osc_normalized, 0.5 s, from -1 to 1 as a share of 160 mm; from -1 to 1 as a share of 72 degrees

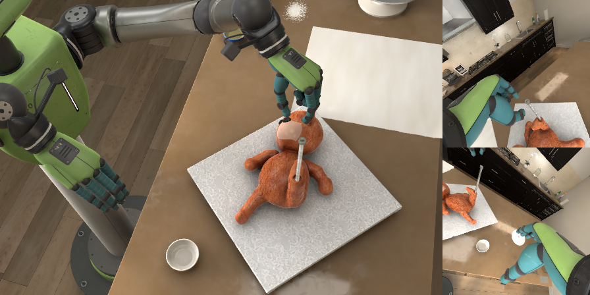R 444 -128 422, 0 0 -100, 100 8 0, 96, tips 15 -12 123, 21 106 124, 4 106 125, -13 107 122, -28 104 102. L 692 197 419, 16 -20 -97, -99 1 -17, 16, tips 15 -24 124, 16 -66 125, 6 -43 73, -10 -40 66, -22 -39 59. Camera 916 -314 1183, -35 41 -84, 83 55 -8

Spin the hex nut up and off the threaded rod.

[0.000, 0.000, 0.000, 0.000, 0.000, 0.000, -1.00, 0.000, 0.000, 0.000, 0.000, 0.000, 0.000, 0.000, 0.000, 0.000, 0.000, 0.000, 0.000, 0.000, 0.000, 0.000, 0.139, -0.064, -0.113, -0.057, 0.059, 0.030, 0.69, -0.004, -0.005, 0.007, -0.002, -0.004, 0.000, 0.000, 0.000, 0.000, 0.001, 0.000, 0.004, 0.002, 0.001, -0.001]
